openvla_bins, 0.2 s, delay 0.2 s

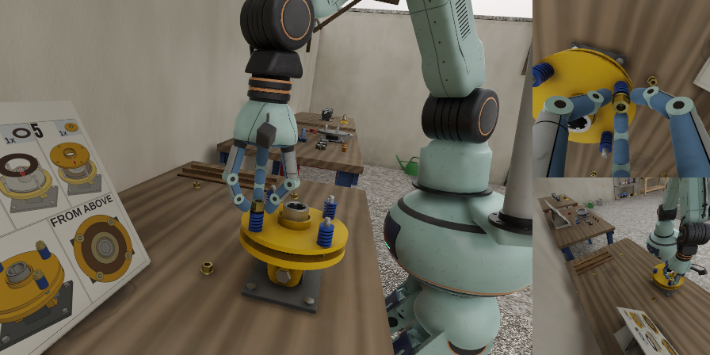R -13 35 485, -10 95 29, -86 -23 45, 25, tips 0 -21 146, 18 10 147, -18 10 147. Base. Camera 1145, 11 -95 -28

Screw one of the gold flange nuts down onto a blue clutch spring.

128 128 128 137 44 103 45 128 128 128 128 128 128 128 128 128 128 128 128
